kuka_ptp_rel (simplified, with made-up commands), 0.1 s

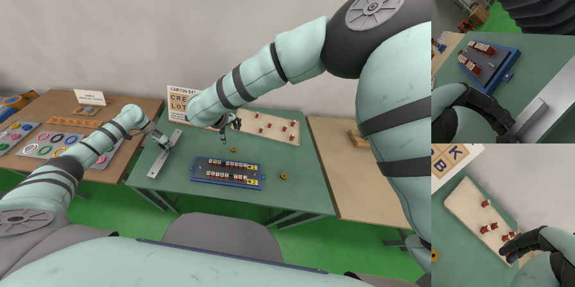R joints 121 12 -114 92 122 -96 151, 430 6 223, -9 -24 -97, 87 -50 4, 70, tips 13 -2 104, 20 81 106, 5 81 105. L joints 32 50 -31 74 126 -101 -59, 436 308 55, 1 1 -100, 20 98 1, 4, tips 13 -33 104, 20 -50 105, 6 -50 105. Torso joints 359. Base. Head 8 52. Camera 83 13 630, 59 8 -81, 14 -99 0

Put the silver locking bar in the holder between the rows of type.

R: GRIP(69.8)
L: PTP_REL {A1 1.11, A2 0.62, A3 -0.88, A4 2.51, A5 1.11, A6 -1.17, A7 2.10}
L: GRIP(0.0)
L: SET_thumb({thumb_x 0.0, thumb_y 1.9, thumb_z 1.0})
L: SET_middle({middle_x 0.1, middle_y -1.0, middle_z 1.1})
